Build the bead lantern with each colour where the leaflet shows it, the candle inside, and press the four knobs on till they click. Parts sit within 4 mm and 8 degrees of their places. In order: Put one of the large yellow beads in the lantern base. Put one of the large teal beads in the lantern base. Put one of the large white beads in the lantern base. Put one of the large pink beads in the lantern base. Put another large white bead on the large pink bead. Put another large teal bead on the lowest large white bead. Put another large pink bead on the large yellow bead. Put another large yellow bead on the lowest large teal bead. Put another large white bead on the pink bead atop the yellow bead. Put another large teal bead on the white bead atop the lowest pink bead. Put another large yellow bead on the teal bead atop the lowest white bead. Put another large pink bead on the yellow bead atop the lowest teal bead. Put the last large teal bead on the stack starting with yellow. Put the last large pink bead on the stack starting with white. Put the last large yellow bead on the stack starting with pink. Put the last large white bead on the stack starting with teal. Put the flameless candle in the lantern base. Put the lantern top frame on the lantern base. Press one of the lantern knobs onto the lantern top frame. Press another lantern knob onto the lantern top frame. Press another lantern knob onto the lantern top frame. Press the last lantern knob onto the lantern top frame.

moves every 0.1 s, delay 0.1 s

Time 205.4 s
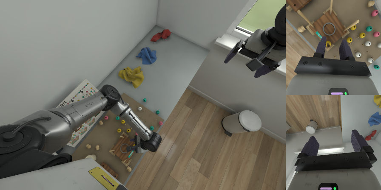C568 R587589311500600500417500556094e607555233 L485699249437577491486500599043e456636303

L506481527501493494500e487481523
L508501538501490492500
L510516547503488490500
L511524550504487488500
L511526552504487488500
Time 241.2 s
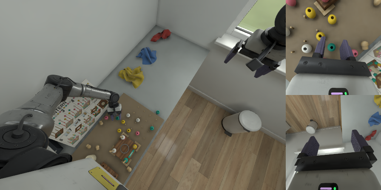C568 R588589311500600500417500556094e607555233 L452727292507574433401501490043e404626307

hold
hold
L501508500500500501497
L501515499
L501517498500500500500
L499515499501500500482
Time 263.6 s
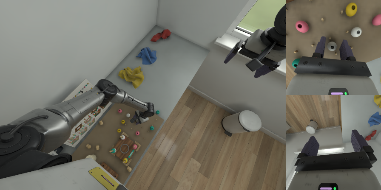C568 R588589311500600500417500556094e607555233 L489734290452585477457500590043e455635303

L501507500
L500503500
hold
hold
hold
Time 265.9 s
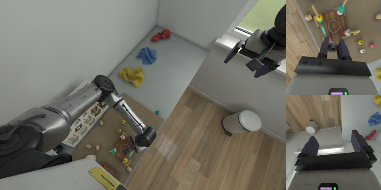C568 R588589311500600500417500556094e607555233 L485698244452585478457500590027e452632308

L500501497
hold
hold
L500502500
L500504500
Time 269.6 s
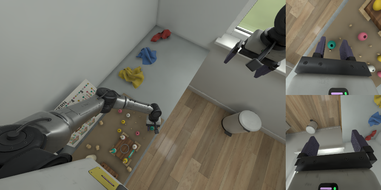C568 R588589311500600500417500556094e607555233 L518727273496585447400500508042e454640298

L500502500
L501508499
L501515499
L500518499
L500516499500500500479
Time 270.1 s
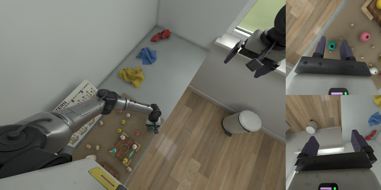C568 R587589311500600500417500556094e607555233 L518731273496585447400500508042e455642295

L500512500
L500507501
L501503501
L500501500
hold
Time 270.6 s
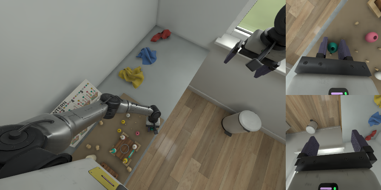C568 R587589311500600500417500556094e607555233 L518736273496585447400500508029e459644291

hold
L500500500500500500492
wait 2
L500491500
L498480499
L490468498e475488525
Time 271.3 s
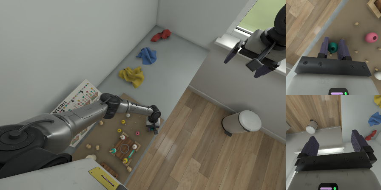C568 R588589311500600500417500556094e607555233 L518734273496585447400501508028e455642294

L481461494e465485529
L467461490e455485527
L455465485e449485522
L448468483
L448469483
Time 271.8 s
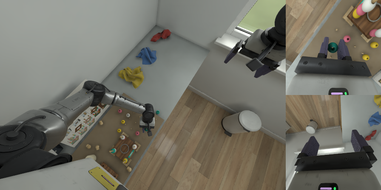C568 R587589311500600500417500556094e607555233 L502714268497585448400501508028e431634308

L447469483
L447470482
L449476483
L454484485
L465494488
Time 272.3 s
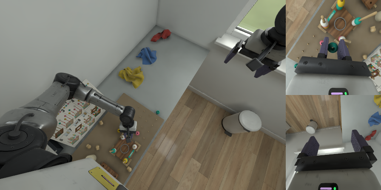C568 R587589311500600500417500556094e607555233 L477700259497585448400501508028e409626310

L478501492
L490502496
hold
hold
hold
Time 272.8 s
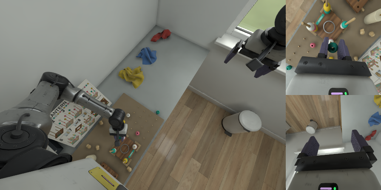C568 R588589311500600500417500556094e607555233 L466698256496585447400501508028e400622308

L500502500
L500504500
L500506500e504501501
L500510500
L500517501
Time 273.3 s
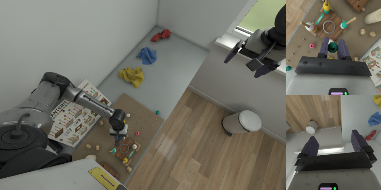C568 R588589311500600500417500556094e607555233 L466701256496585447400501508028e401623308

L500523500
L500527500
L500529500
L500525500
L500518500501499500512
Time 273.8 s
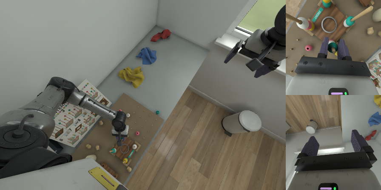C568 R587589311500600500417500556094e607555233 L466714256496585447400500508028e404628305

L500511500
L500506500500500500500
hold
hold
hold
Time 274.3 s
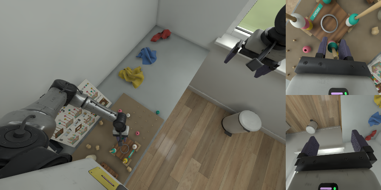C568 R587589311500600500417500556094e607555233 L466718256497585447400500507040e406631303

hold
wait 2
L499491501500500500503
L498478503499499500500
L496462506498498500500e486479513
L495452508497497500500
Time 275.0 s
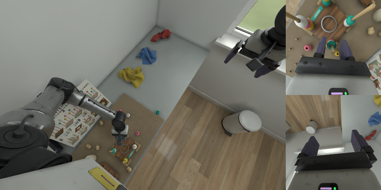C568 R588589311500600500417500556094e607555233 L465709257497584446400501506041e402626306

L491461514495495501500
L487482518492493501500
L487513519491492500500
L488540518492493499500
L492554512495495500500
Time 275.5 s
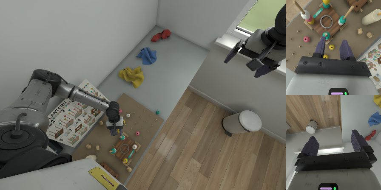C568 R588589311500600500417500556094e607555233 L459707266504577436400500494043e395620307

L494555509497497500500
L497544505499498500500
L498528503500499500500
L499514502
hold
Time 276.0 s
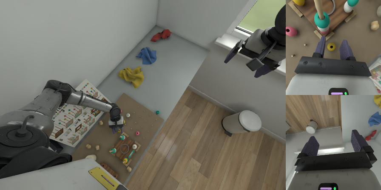C568 R588589311500600500417500556094e607555233 L457726269506574433400500490043e401630302

hold
hold
L500507499500499500500
L500515498e509508496
L501518498
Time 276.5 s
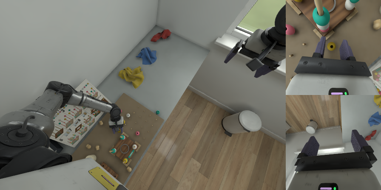C568 R587589311500600500417500556094e607555233 L457730268507574434401500489043e403632301

L501516500500500500479
L500512500
L500507500
L500503500
hold
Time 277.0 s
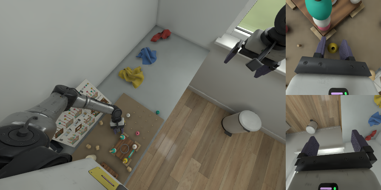C568 R588589311500600500417500556094e607555233 L458736268507574433401500489031e406635299

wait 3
L500500501500500500492
hold
L500500500
hold
L500498500
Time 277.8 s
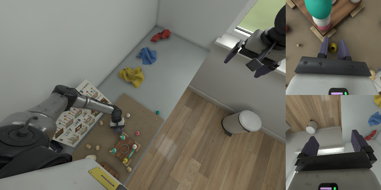C568 R588589311500600500417500556094e607555233 L457736268507574434401500489028e406635298

L500491500
L499481499
L499466496
L499454492
L497449484
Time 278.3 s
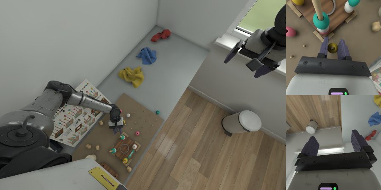C568 R588589311500600500417500556094e607555233 L457725267507575434401500489028e401630302

L495450475e478474510
L494458463
L493467455
L491477448
L491484451
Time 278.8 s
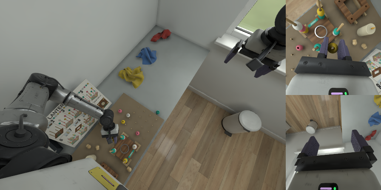C568 R587589311500600500417500556094e607555233 L454701246507575434401500490028e389620303

L494490462
L497494476
L498497489
hold
L500500500
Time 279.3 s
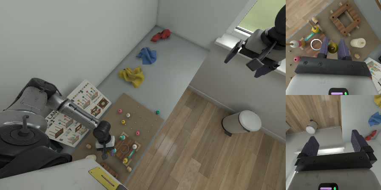C568 R587589311500600500417500556094e607555233 L452698234507574434401500489028e387622300

hold
hold
L500502500
L500504499
L500506499
L500510500
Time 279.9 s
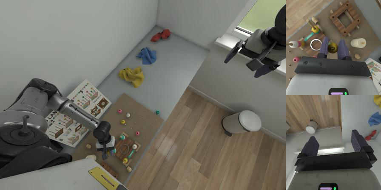C568 R588589311500600500417500556094e607555233 L452699234507574433401500489028e387622300

L500517500
L500523500
L500527500
L500529500
L500525500e511510497
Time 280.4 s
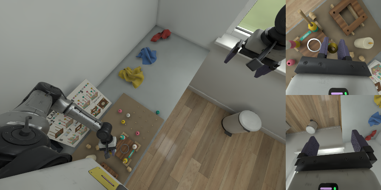C568 R587589311500600500417500556094e607555233 L452712234507574433401500489028e392629297

L500518501501501500512
L500511501
L500506500500500500500
L500503500
hold
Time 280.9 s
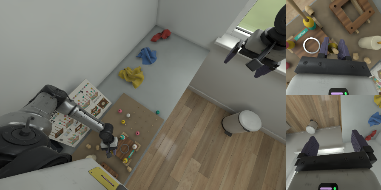C568 R587589311500600500417500556094e607555233 L452718234507574434400500490030e395631296

hold
hold
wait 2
L500492504500501500503
L500484509501503500500
L500475519502506500500
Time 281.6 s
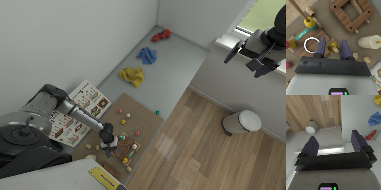C568 R588589311500600500417500556094e607555233 L452716235506575434400500491040e394630297

L500471527502509500500
L501482539502513500500
L501497547503517500500
L502510553503519500500
L501518556503520500500
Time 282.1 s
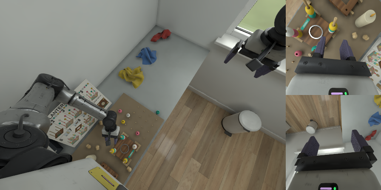C568 R587589311500600500417500556094e607555233 L452709258489578439402500518043e397622307

L502522557504520499500e526500514
L501522557504519499500
L502521558504519499500
L502521557504520498500
L502521555504519498500
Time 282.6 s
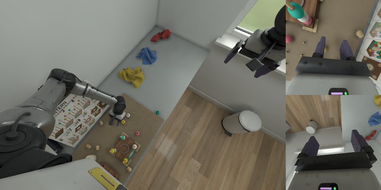C568 R588589311500600500417500556094e607555233 L453721289470582452415500553043e411623313

L501519550503517498500
L501514537503513498500
L501509524502509499500
L500505511
L500502503501501500500
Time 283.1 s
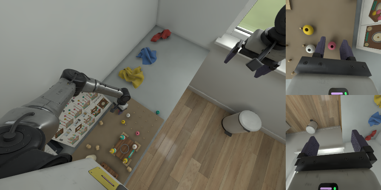C568 R588589311500600500417500556094e607555233 L453727307463584461428500570043e420625313

hold
hold
L500500500
hold
L500504500
L501512499e509505497
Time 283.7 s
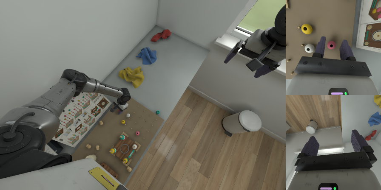C568 R587589311500600500417500556094e607555233 L453727307463585462428500570043e419625313

L501517498
L501517499
L499514500500500500479
L500509500
L501505500
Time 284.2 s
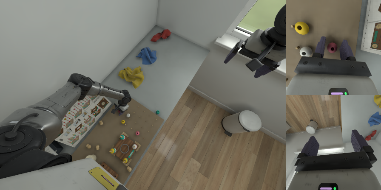C568 R588589311500600500417500556094e607555233 L453736307463585462428500570043e425630310

hold
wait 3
L500500500500500500492
hold
hold
L500492500
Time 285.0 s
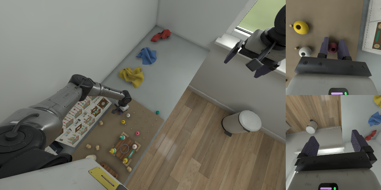C568 R587589311500600500417500556094e607555233 L453736307463585462428500570028e425631310

L500482498
L501471492
L503464483
L506463470
L508465459e487486507
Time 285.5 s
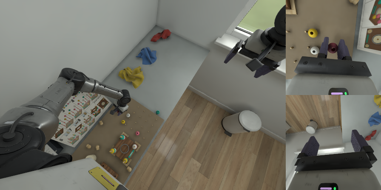C568 R587589311500600500417500556094e607555233 L455721299463585462428500570028e416622315

L509468453e492490505
L509469451
L509469450
L510469450
L510471450
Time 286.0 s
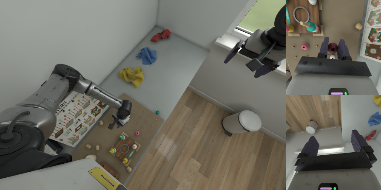C568 R588589311500600500417500556094e607555233 L459705276463585462428500570028e413619316

L510474448
L510483446
L511492445e523523488
L511500444
L511505444
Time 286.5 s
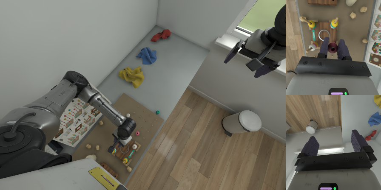C568 R588589311500600500417500556094e607555233 L466695244463585462428500570028e423630310

L510507445
L510507451
L507505464
L505503477
L502501490
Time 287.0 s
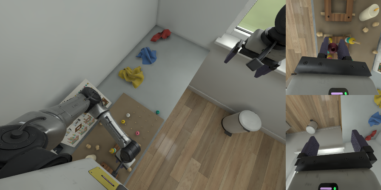C568 R587589311500600500417500556094e607555233 L470698221463585462428500570028e433643297

hold
L500500500
hold
hold
L500501501
L500503501
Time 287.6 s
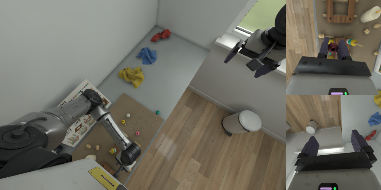C568 R587589311500600500417500556094e607555233 L471699220463585462428500570028e433643297

L500507500
L499510500
L500516500
L500523500e503503495
L500528499
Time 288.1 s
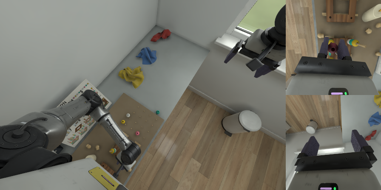C568 R587589311500600500417500556094e607555233 L471705220463585462428500570028e434644295

L500529500
L500524500500500500504
L500518501500500499513
L500511501
L500506500
